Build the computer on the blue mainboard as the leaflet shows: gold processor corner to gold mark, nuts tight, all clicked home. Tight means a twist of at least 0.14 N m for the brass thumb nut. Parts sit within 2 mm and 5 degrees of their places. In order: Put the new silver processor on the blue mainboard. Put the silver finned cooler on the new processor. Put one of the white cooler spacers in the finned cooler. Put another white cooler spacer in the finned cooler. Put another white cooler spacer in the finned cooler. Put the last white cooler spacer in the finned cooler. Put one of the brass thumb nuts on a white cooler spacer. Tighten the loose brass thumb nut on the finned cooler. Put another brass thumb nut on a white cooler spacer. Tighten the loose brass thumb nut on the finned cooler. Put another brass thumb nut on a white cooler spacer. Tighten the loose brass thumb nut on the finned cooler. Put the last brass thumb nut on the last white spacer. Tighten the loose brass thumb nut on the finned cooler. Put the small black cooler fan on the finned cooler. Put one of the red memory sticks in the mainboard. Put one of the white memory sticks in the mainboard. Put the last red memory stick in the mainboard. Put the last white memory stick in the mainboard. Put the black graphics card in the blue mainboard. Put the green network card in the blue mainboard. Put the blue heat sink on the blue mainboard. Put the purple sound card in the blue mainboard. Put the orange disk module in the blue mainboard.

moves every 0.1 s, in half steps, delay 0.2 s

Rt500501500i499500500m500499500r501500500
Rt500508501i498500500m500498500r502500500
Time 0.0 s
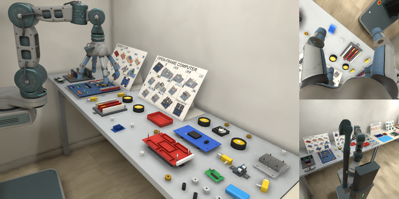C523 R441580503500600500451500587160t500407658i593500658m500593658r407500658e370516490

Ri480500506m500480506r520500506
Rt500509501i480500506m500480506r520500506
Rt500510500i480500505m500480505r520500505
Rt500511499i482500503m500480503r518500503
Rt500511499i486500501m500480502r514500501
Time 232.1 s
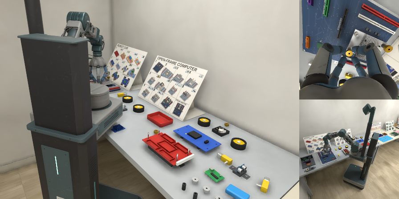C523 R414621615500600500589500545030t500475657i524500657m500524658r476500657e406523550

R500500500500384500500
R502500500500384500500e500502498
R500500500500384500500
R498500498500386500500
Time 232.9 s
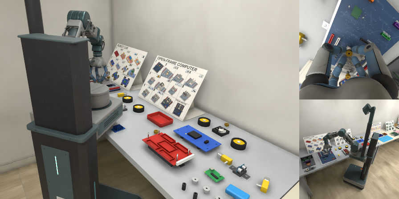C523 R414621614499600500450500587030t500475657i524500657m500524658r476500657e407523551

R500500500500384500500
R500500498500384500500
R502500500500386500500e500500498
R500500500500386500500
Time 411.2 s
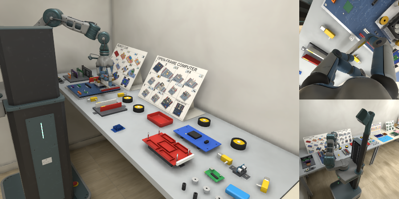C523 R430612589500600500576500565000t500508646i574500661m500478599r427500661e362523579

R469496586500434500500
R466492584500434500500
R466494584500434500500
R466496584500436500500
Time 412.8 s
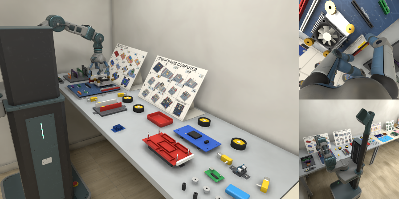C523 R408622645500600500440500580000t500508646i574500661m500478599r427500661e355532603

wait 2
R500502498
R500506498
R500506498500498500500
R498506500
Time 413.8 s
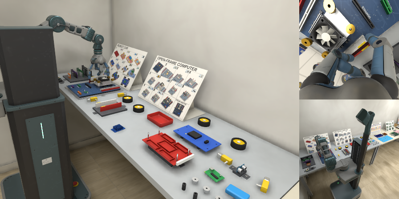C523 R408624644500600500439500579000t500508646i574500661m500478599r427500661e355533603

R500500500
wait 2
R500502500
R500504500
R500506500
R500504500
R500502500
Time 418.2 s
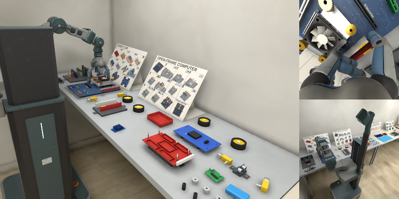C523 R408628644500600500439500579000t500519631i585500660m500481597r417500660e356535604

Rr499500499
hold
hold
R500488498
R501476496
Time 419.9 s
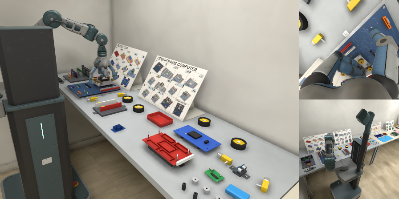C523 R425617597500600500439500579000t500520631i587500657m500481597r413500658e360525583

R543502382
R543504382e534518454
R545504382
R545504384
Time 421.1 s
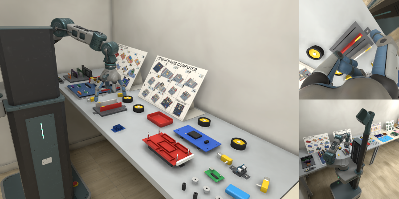C523 R448619535500600500439500579000t500520631i587500657m500481597r413500658e383533557

hold
hold
R500512500
R500526500
R500542500
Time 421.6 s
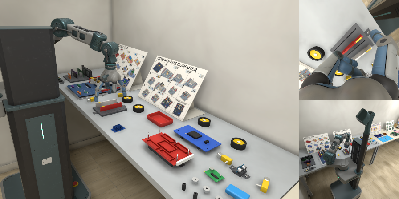C523 R448619534500600500439500579000t500520631i587500657m500481597r413500658e383533557

R500550500
R500540500
R500524500
R500510500500500498500
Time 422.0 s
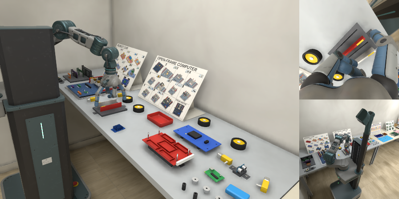C523 R449627534500600500439500579000t500520631i587500657m500481597r413500658e385536556

hold
hold
R500500500
hold
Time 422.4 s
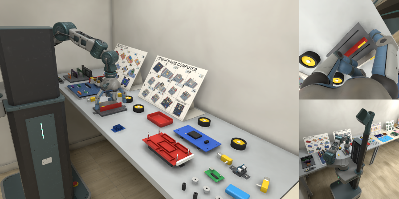C523 R449631534500600500439501579000t500520631i587500657m500481597r413500658e385538556

hold
Rt500492512i489500502r510500502
Rt500490513i480500504r520500504
Ri480500504r520500504
Ri480500502r520500502
Ri480500501r520500501
hold
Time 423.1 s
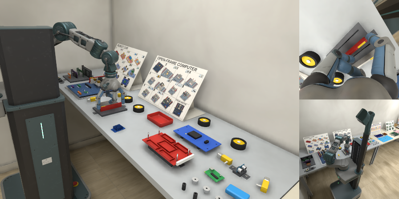C523 R449631534500600500439501579000t500508644i574500660m500478598r426500661e385538556

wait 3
R500490500
R500476500
R500454502e488486504
R499440506
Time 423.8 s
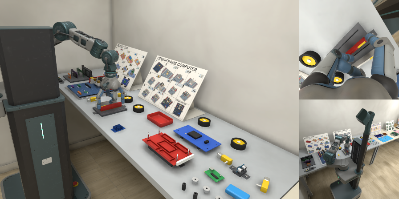C523 R449628534500600500439501579000t500508645i573500660m500478598r427500661e385537556

R495444523
R493460544
R489480571
R484496592
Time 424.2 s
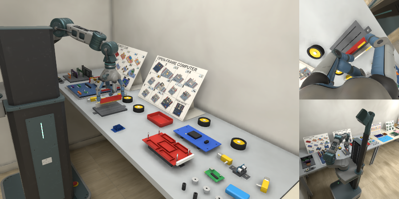C523 R448618538501600500439501579000t500508645i573500660m500478599r427500661e382533558

R480502610
R480504618
R478504621
R478504619
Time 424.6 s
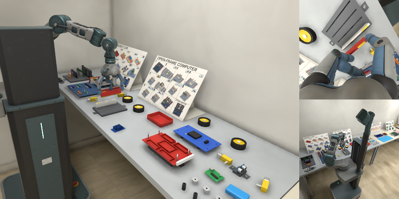C523 R444617562501600499439501580000t500508645i573500660m500478599r427500661e376529569

R478504619e477508546
R480504618
R479506614
R481506604
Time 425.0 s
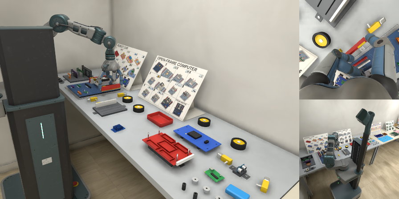C523 R440618584500600499439501579000t500508645i573500660m500478599r427500661e372529577

R486510581502500500500
R491512558
R495512535
R497510519
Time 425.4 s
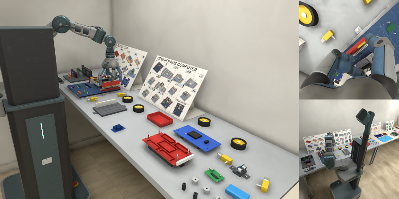C523 R437620606500600500439501580000t500508645i573500660m500478599r427500661e370532587

hold
hold
hold
R500500500
hold
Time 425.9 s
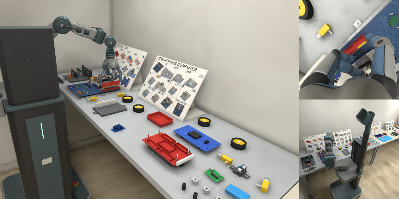C523 R436622608501600500439500580000t500508645i573500660m500478599r427500661e371533588

hold
R498504498
R495508497
R498508498498500498500
R500506500
R500504502500500500500
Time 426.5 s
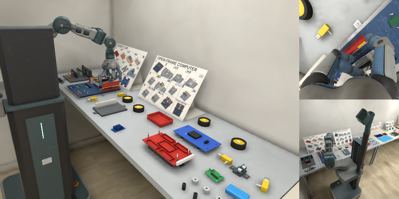C523 R436623608501600500439500580000t500508645i573500660m500478599r427500661e370533588

R500502500
hold
hold
hold
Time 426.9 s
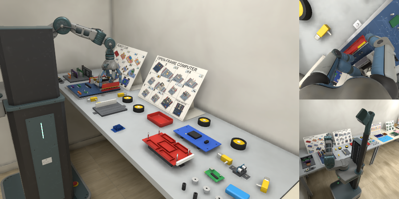C523 R436624608501600499440501580000t500508645i573500660m500478599r427500661e370533589

R500500500
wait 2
R500502500
R498504502
R498506502
R500504500
R500502500
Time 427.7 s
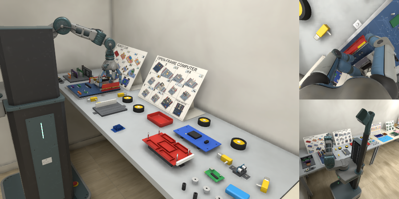C523 R436625608501600499440501580000t500508645i573500660m500478599r427500661e371534589

R500502500
R500504500
R500508500
R500512500
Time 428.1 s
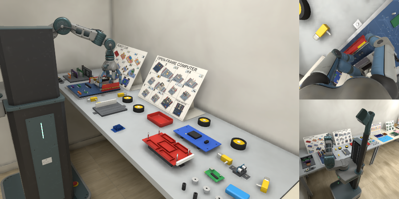C523 R436625608501600499439501580000t500508645i573500660m500478599r427500661e371534589

R498514500
hold
hold
R500510498
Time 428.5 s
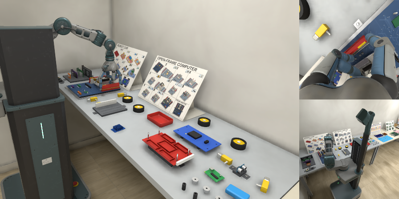C523 R436626608501600500439501580000t500508645i573500660m500478599r427500660e371534589

hold
hold
R498510500
hold
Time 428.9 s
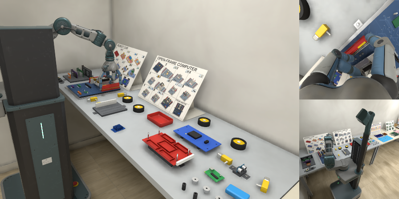C523 R436626608501600500439501580000t500508645i573500660m500478599r427500660e371534589

R498512500
R498516500
R498522500
R500524500
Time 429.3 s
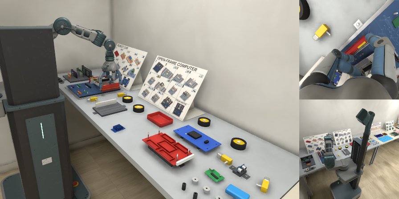C523 R436627608501600500439501580000t500508645i573500660m500478599r427500660e371534589

Rt500502500
R498514500t500503501
R498512500t500504501
Rt500504501
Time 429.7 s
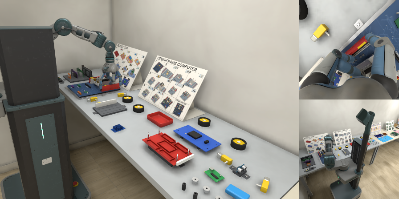C523 R436628608501600499440501580000t500510644i573500660m500478599r427500660e372535589

R500506498
R500502498
R500502498
hold
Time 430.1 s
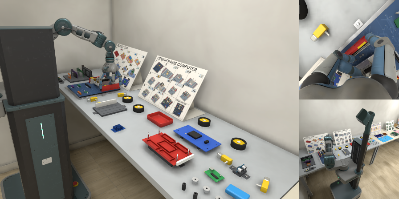C523 R436628608501600499439501580000t500510646i573500660m500480599r427500660e372535589

hold
R500502498
hold
R500510498
R500516498
R498518498
R498518498
hold
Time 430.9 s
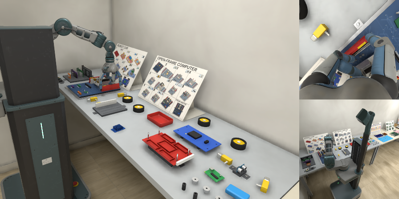C523 R436628608501600499439501580000t500511645i573500660m500481599r427500660e372535589

R500516498
R500510498
R500502498
R500500498
hold
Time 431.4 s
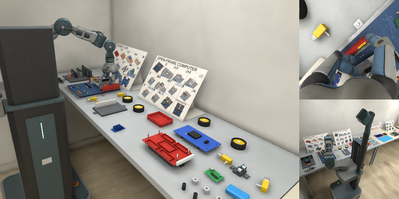C523 R436628608501600499439501580000t500511646i573500660m500481599r427500660e372535589

Rt500502499
hold
Rt500501498
hold
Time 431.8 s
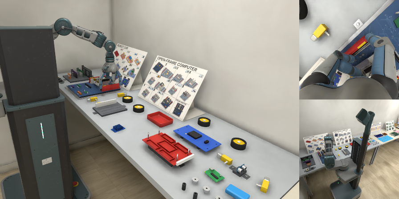C523 R436628608501600499440501580000t500510646i573500660m500480599r427500660e372535589

Rt500501497i505500500r495500500
Rt500515482i504500501r496500501
Rt500521475i503500501r497500501
Ri504500500r497500501
Ri509500499r492500499
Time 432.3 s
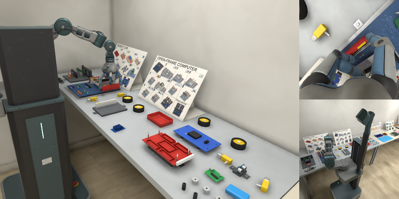C523 R436628608501600499440501580000t500514639i577500661m500479599r423500661e372535589

Ri510500498r491500498
Ri508500497m500495500r493500497
Rr496500497
hold
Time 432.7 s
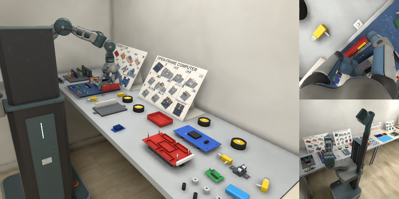C523 R436628608501600499440501580000t500521630i585500660m500482597r416500660e372535589

Rm500495500
hold
hold
R500490498m500494500
R499476496
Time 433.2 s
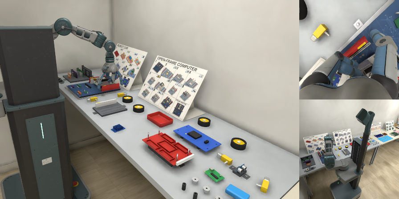C523 R436628608501600499440501580000t500522629i587500658m500483596r413500658e371535589

R500464486
R501460469
R505470439e491484469
R507486412e496488458
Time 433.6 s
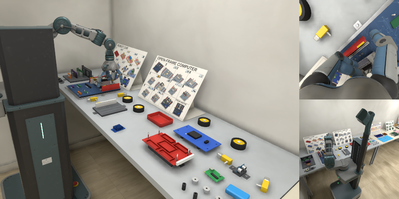C523 R436623606501600499440501580000t500522629i587500658m500483596r413500658e370531587

R508496392e503490451
R508498379e504490447
R509500373e504496445
R507500373e512496448
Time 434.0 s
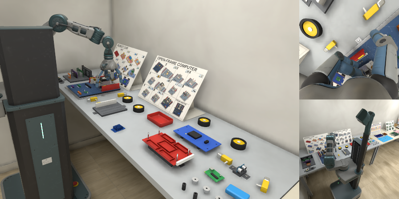C523 R437620586501600500439501580000t500522629i587500658m500483596r413500658e369529577

R508500381500500502500e515496451
R507500390e517500455
R505500410m500494500e513504464
R504500435e508504474
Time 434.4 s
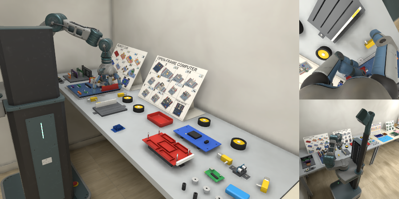C523 R439620560500600500439500580000t500522629i587500658m500483596r413500658e372528566

R504500459e506502485
R503500477e503504491
R500500490
hold
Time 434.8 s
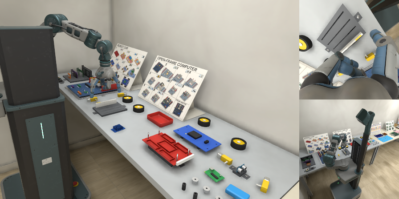C523 R439620547500600500439500580000t500522629i587500658m500483596r413500658e373529561

hold
hold
R500512502
R500526500
R500540500
